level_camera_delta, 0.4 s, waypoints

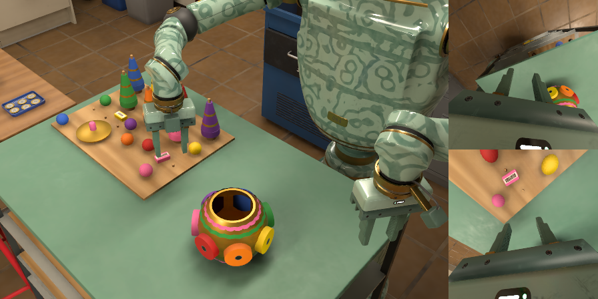R -137 730 848, -4 100 -7, 96 6 27, 52. L 253 644 517, -1 100 0, -98 -1 -18, 40. Base. Camera 1700, -1 65 76, 100 2 0

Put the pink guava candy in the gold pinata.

R462529572509474496500 B500500500
